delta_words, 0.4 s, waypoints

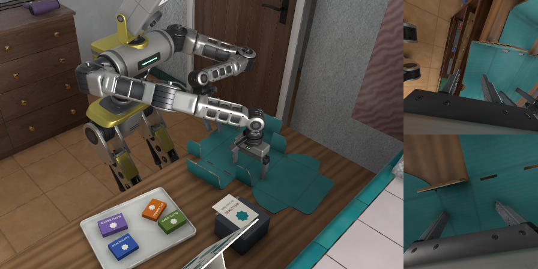R 193 913 1000, 0 100 0, -77 0 64, 108. L 77 904 1213, 33 90 -27, 70 -43 -57, 48. Base. Camera 928, 2 61 79, 100 -3 0

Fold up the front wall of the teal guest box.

R down 14 ccw 1 open 2 L right 8 down 14 near 6 tipaway 0 B500500500
